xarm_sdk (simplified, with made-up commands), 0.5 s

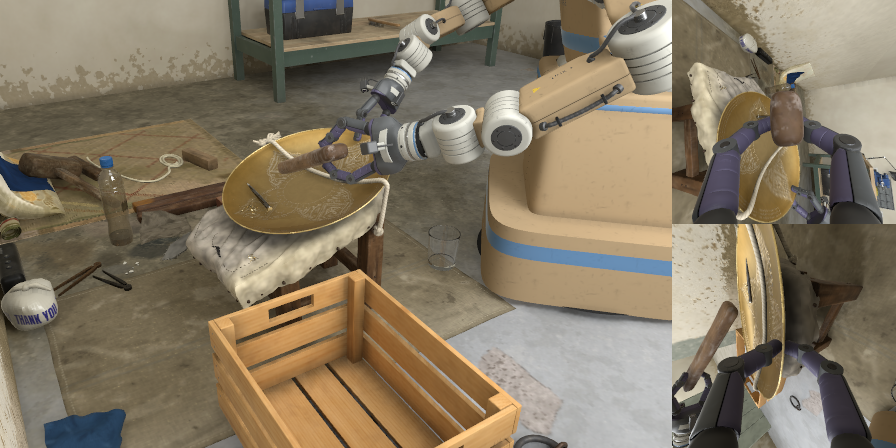R 556 162 345, 39 62 -68, -36 -58 -73, 0, tips 0 -10 146, 0 5 145. L 549 498 436, 91 -26 -32, 24 -29 93, 19, tips 0 18 145, 0 -17 145. Camera 325 1397 807, 20 -85 -48, -97 -23 0
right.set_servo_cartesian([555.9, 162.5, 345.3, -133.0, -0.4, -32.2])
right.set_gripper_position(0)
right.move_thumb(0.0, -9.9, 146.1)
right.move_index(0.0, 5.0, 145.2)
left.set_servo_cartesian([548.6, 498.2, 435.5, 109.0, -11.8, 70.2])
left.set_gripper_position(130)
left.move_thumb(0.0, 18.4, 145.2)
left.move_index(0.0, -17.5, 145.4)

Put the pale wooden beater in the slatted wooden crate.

right.set_servo_cartesian([555.5, 161.8, 344.5, -133.1, -0.4, -32.2])
right.set_gripper_position(3)
right.move_thumb(0.0, -0.5, 142.2)
right.move_index(0.0, -3.0, 142.2)
left.set_servo_cartesian([547.2, 498.7, 437.1, 108.7, -11.2, 70.3])
left.set_gripper_position(29)
left.move_thumb(0.0, -10.7, 129.7)
left.move_index(0.0, 22.8, 121.1)
